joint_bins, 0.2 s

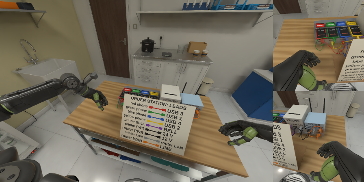R joints 18 88 -19 114 101 -58 42, 398 -320 210, -22 56 -80, 95 -8 -31, 56, tips 15 11 124, 21 82 126, 4 82 125, -13 83 121, -28 85 109. L joints 65 84 -64 114 92 -66 60, 411 315 209, -22 -53 -82, -88 -26 41, 56, tips 15 -11 124, 21 -82 126, 4 -82 125, -12 -83 122, -28 -85 109. Torso joints 469. Base. Head 16 39. Camera 104 22 629, 75 21 -63, 27 -96 0

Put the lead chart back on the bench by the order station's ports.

144 175 80 156 116 184 145 150 128 128 128 128 128 128 128 128 128 128 128 128 128 128 128 126 146 125 156 97 134 155 148 128 128 128 128 128 128 128 128 128 128 128 128 128 128 128 129 128 128 128 128 128
